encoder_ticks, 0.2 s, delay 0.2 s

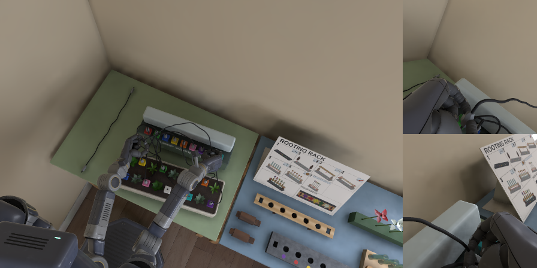R joints -20 23 27 83 -25 -46 78, 656 -243 149, 68 31 -66, 43 -90 2, 0, tips 19 40 105, 20 51 107, 7 45 63, -10 43 56, -22 42 51. L joints -97 56 102 108 -17 -25 35, 537 14 243, 69 -59 -42, -65 -76 0, 2, tips 18 -35 106, 18 -58 107, 6 -45 63, -10 -43 56, -22 -42 50. Torso joints 626. Base. Camera 201 -271 1477, 36 7 -93, 40 -91 8
1821,2314,2357,2990,1758,1521,2937,0,19,40,105,20,51,107,7,45,63,-10,43,56,-22,42,51,943,2687,3211,3279,1849,1763,2449,2,18,-35,106,18,-58,107,6,-45,63,-10,-43,56,-22,-42,50,626,0,0,2048

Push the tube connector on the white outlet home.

1821,2316,2356,2998,1761,1504,2930,13,17,26,108,17,68,108,6,44,72,-10,41,65,-21,40,58,937,2672,3203,3281,1828,1758,2484,0,18,-45,102,20,-48,101,6,-44,62,-11,-43,55,-22,-42,50,626,0,0,2048
